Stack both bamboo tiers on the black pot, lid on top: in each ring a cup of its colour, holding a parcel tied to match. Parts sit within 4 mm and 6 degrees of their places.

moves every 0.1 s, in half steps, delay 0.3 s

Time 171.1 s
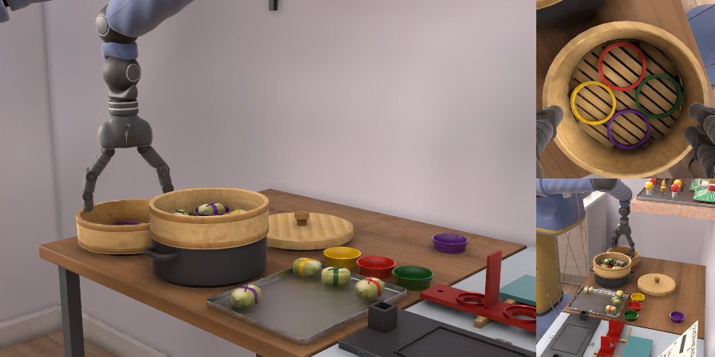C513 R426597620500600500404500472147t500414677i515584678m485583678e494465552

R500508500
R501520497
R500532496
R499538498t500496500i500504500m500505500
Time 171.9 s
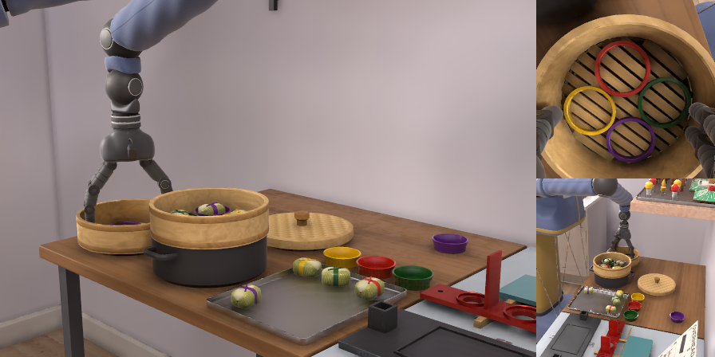C513 R426606620500600500404500473152t500410676i515589677m485589677e496472553

Rt500489495i500509496m500509496
R498500501500500500500t500487494i500510496m500510496
R498498501t500485492i500511494m500511495
R498494501t500484492i500512494m500512495
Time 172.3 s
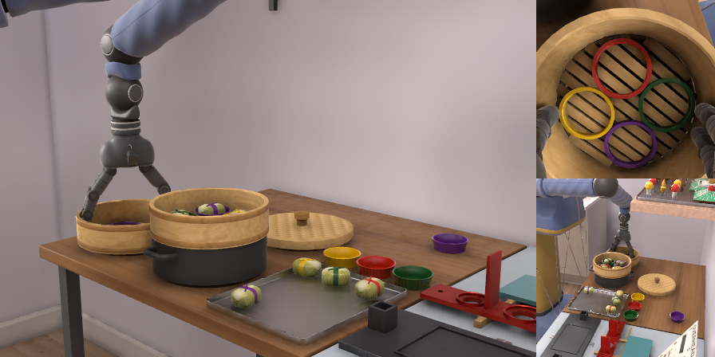C513 R426607620500600500404500473152t500410676i515591677m485591677e495473553

R498482501i500513493m500513493
R498464501t500486493i500515493m500514493
R496436500i500516492m500516492
R495412499t500487494i500516492m500516492e495438475
R499400498500502500500t500487495i500516492m500516492e492428467
R504398495500504500500t500486494i500516491m500516491e493430457
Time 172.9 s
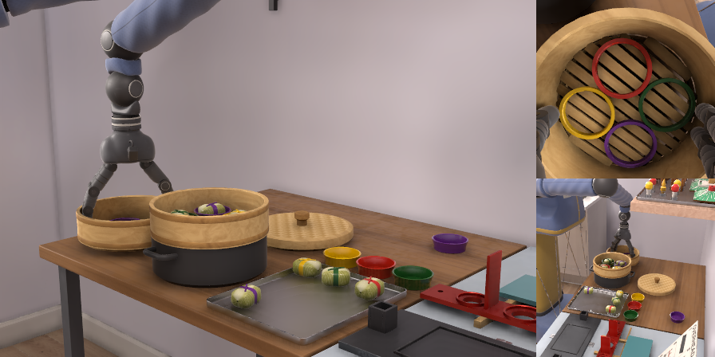C513 R427602620500600500404500473152t500411676i515592676m485592676e495468551

R514400485500510500500i500516491m500516491
R526406473498516501500t500485494
R545428455498520501500i500515492m500515492
R559452442497522499500e511470398
